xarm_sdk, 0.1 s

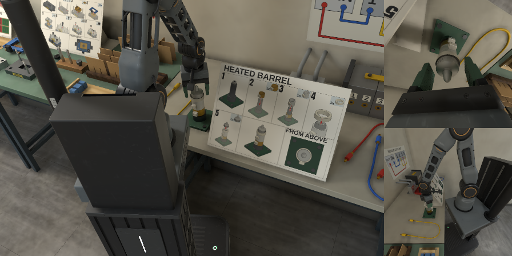R 321 -121 964, 0 0 -100, -17 99 0, 66. Base. Camera -715 -284 1769, 71 14 -69, 10 -99 -10
arm.set_servo_cartesian([320.9, -120.7, 964.0, -179.8, 0.1, -170.2])
arm.set_gripper_position(596)
base.move(0.0, 0.0, 0.0)

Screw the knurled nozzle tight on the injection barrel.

arm.set_servo_cartesian([320.9, -120.6, 968.5, -179.8, 0.1, -168.2])
base.move(0.1, 0.0, 0.0)
